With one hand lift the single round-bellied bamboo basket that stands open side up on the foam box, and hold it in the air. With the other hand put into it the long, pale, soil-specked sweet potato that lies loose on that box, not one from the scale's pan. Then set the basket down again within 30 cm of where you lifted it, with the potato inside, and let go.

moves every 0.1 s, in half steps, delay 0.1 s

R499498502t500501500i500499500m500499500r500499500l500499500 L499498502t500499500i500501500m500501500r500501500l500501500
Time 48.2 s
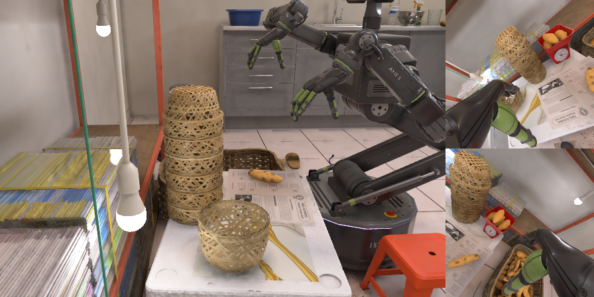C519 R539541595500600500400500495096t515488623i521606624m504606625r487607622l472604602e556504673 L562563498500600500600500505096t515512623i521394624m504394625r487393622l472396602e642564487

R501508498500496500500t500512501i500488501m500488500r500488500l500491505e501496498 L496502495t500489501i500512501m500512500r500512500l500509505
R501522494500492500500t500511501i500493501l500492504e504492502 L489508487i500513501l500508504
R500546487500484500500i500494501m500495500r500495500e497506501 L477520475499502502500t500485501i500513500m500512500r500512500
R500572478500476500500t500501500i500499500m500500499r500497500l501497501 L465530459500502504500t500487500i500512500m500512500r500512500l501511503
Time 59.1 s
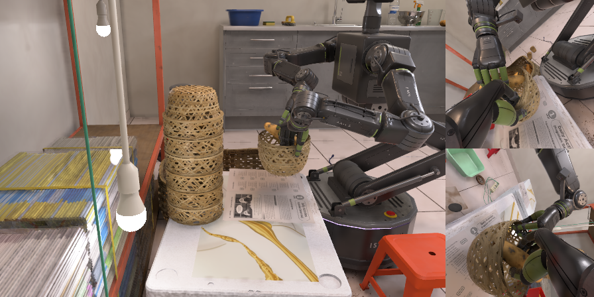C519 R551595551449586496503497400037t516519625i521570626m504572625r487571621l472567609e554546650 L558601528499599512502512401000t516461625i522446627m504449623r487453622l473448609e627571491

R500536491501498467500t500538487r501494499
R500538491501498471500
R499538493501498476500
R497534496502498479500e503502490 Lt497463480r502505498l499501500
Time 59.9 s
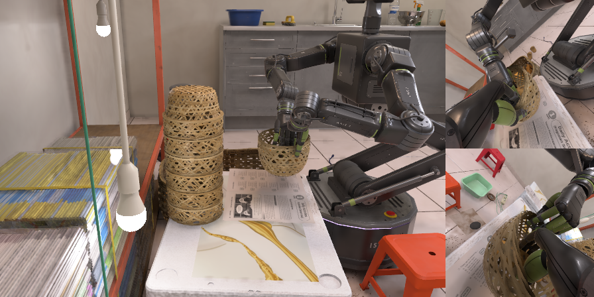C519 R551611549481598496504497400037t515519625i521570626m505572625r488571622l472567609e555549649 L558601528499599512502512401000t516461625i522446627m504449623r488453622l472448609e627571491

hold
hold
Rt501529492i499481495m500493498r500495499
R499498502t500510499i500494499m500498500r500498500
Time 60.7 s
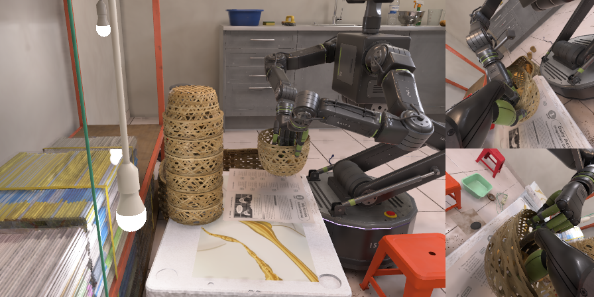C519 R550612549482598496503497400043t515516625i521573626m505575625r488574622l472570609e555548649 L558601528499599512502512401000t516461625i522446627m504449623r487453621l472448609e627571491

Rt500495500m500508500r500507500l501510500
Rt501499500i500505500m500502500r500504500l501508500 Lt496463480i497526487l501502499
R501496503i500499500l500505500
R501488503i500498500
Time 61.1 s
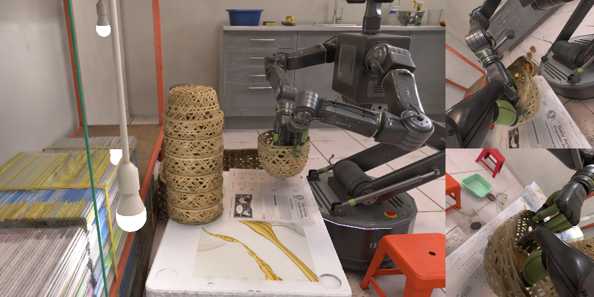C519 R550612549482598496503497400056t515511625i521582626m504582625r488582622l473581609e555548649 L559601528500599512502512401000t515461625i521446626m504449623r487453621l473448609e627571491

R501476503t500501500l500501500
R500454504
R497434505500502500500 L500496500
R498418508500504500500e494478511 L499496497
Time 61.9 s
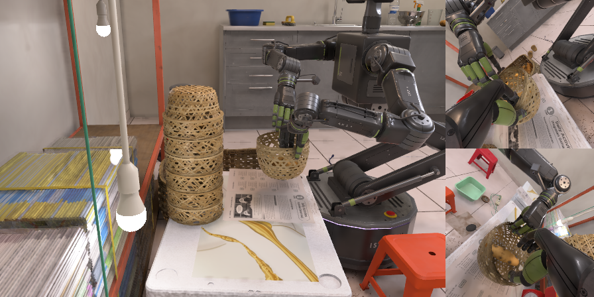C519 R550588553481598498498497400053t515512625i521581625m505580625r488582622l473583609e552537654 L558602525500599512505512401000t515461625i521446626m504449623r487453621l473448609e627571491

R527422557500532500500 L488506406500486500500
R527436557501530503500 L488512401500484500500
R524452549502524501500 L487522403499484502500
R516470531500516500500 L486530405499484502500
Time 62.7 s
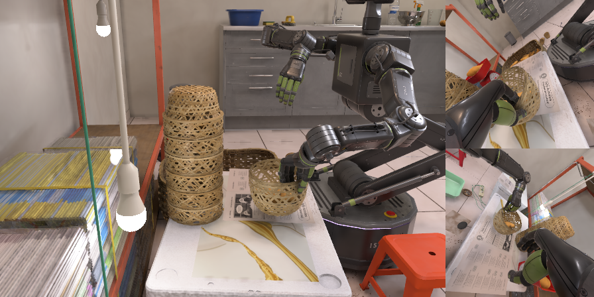C519 R557567568481598503468497405053t515512625i521581625m505580625r488582622l473583609e552519664 L552613485498599512527513405000t515461625i521446626m504449623r487453621l473448609e621568490

L498530487
L500520496499500502500l500502499
L501510498
L500502500
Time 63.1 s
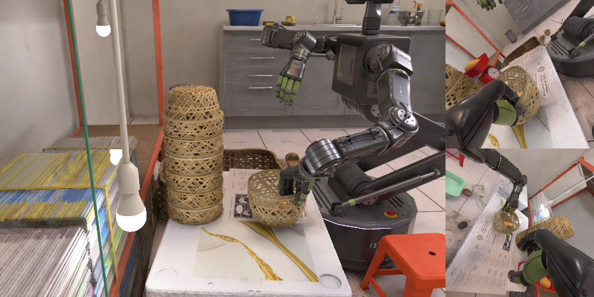C519 R557567568481598503468497405053t515512625i521581625m505580625r488582622l473583609e552519664 L552620481497599512528512405000t515461625i521446626m504449623r487453621l472448609e617569492

hold
hold
hold
hold
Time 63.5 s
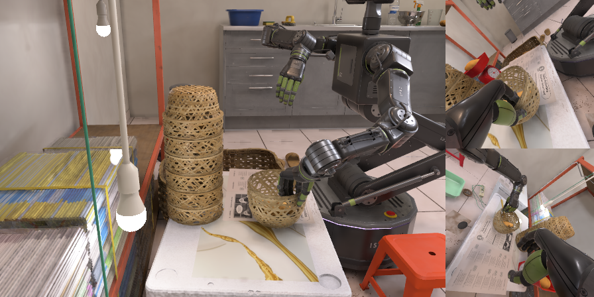C519 R557567568481598503468497405053t515512625i521581625m505580625r488582622l473583609e552519664 L551620481497599512528512405000t515461625i521446626m504449623r487453621l472449609e616569492

hold
hold
hold
hold
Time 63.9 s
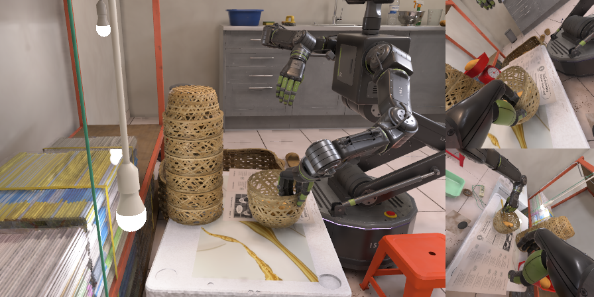C519 R557567568481598503468497405053t515512625i521581625m505580625r488582622l473583609e552519664 L551620481497599512528512405000t515461625i521446626m504449623r487453621l472449609e616570492

Lt496464481m501507496r501503499
hold
hold
hold
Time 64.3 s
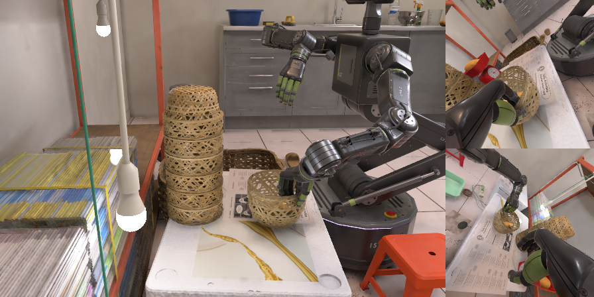C519 R557567568481598503468497405053t515512625i521581625m505580625r488582622l473583609e552519664 L551620481497599512528512405000t515461625i521446626m504449623r487453621l472449609e616570492

hold
hold
hold
hold
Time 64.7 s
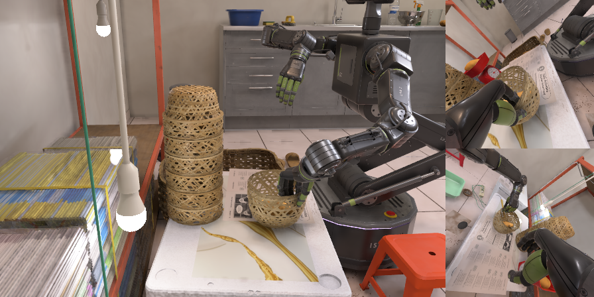C519 R557567568481598503468497405053t515512625i521581625m505580625r488582622l473583609e552519664 L551620481497599512528512405000t515461625i521446626m504449623r487453622l472449609e616570492

hold
hold
hold
hold
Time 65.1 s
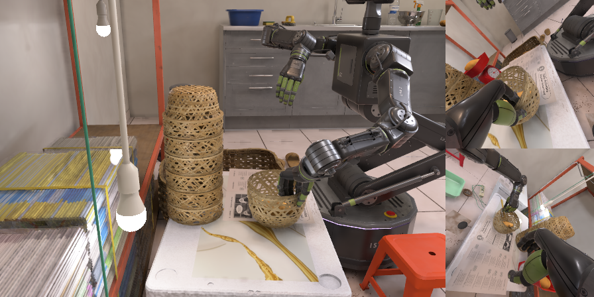C519 R557567568481598503468497405053t515512625i521581625m505580625r488582622l473583609e552519664 L551620481497599512528512405000t515461625i521446626m504449623r487453622l472449609e616570492

hold
hold
hold
hold
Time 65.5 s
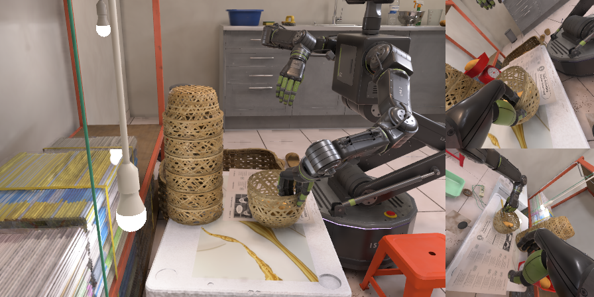C519 R557567568481598503468497405053t515512625i521581625m505580625r488582622l473583609e552519664 L551620481497599512528512405000t515461625i521446626m504449623r487453622l472449609e616570492

hold
hold
hold
L502500501t499471486i499522490m500505497r501502499
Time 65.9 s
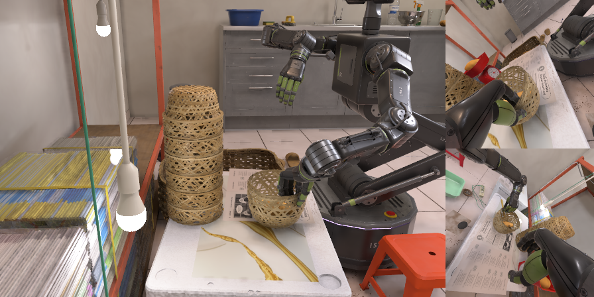C519 R557567568481598503468497405053t515512625i521581625m505580625r488582622l473583609e552519664 L551620481497599512528512405000t515461625i521446626m504449623r487453622l472449609e616570492

Lt498488496i500508497m500502499r500501500l500501500
L501498503t500501500i500499500m500499500r500499500l500499500
Lt500503500i500497500m500497500r500497500l500498500
Lt499505499i500494500m500495500r499493501
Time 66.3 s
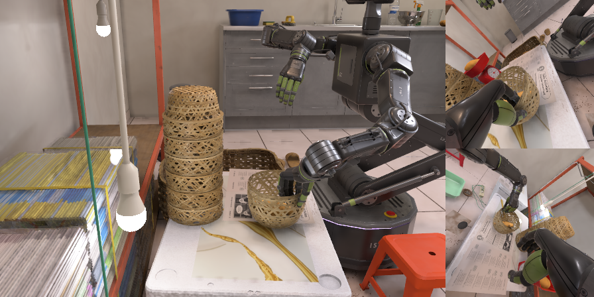C519 R557567568481598503468497405053t515512625i521581625m505580625r488582622l473583609e552519664 L551620481497599512528512405002t515463625i521445627m504448624r487452622l473448609e616570492

Lt500514499i500485499m500484501r500483500l499481500
Lt500513499i500485499l499480500
Lt500508500i500492499m500490501r501491499l500485500
Lm500497501r500493500l501496500
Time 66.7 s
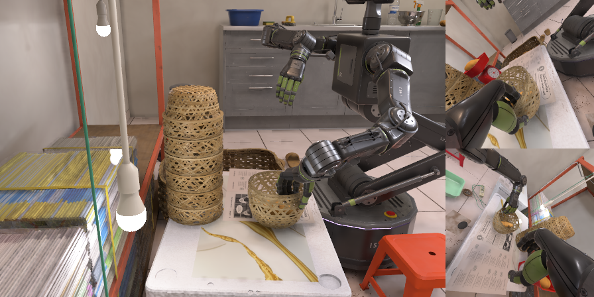C519 R557567568481598503468497405053t515512625i521581625m505580625r488582622l473583609e552519664 L551620481497599512528512405028t515475624i520430626m504433624r487436622l472430609e616570492

Lt500499501i501502500
Lt500499500
L502488501l500501500
L502476501
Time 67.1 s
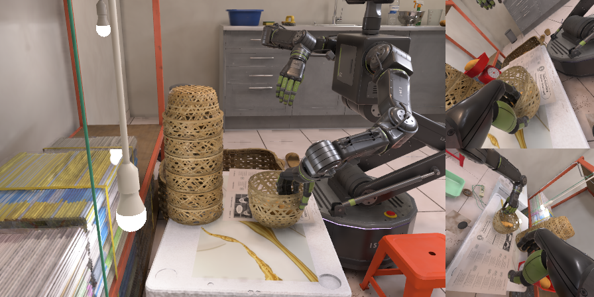C519 R557567568481598503468497405053t515512625i521581625m505580625r488582622l473583609e552519664 L551620481497599512528512405028t515475625i521432626m504432625r487431622l473429609e616570492

L502456496
L504438493
L506424480e501460485
L509418469e494456486
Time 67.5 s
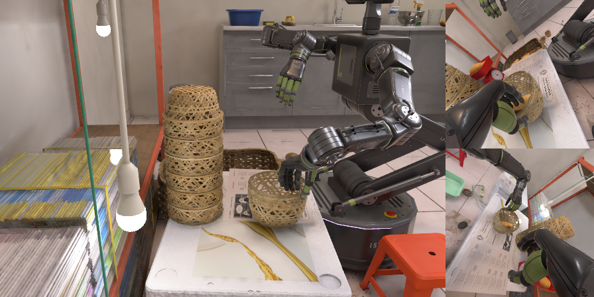C519 R557567568481598503468497405053t515512625i521581625m505580625r488582622l473583609e552519664 L552610480497599512528512405028t515475624i521432626m504432625r487431622l473429609e618567490

L514416460e487456486
L516420456e484450487
L513436462e484454492
L508458475
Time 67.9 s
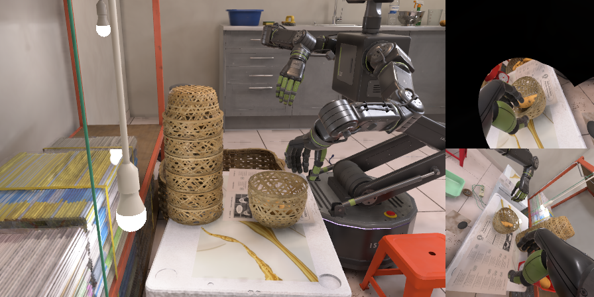C519 R557567568481598503468497405053t515512625i521581625m505580625r488582622l473583609e552519664 L555593470497599512528512405028t515475624i521432626m504432625r487431622l473429609e616556487

L506480489
hold
L502496501
hold
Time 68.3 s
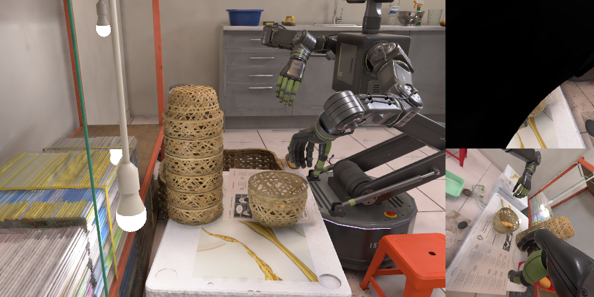C519 R557567568481598503468497405053t515512625i521581625m505580625r488582622l473583609e552519664 L555589468497599512528512405028t515475624i521432626m504432625r487431622l473429609e614552487

hold
hold
hold
L501498503
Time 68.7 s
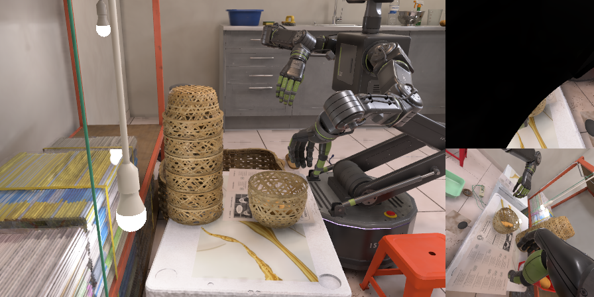C519 R557567568481598503468497405053t515512625i521581625m505580625r488582622l473583609e552519664 L555589468497599512528512405028t515475624i521432626m504432625r487431622l473429609e614552487

hold
hold
hold
hold
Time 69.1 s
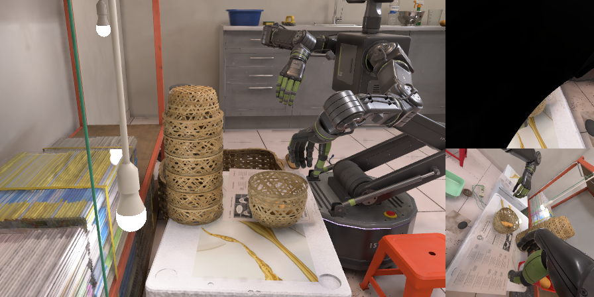C519 R557567568481598503468497405053t515512625i521581625m505580625r488582622l473583609e552519664 L555589468497599512528512405028t515475624i521432626m504432625r487431622l473429609e614552487

done
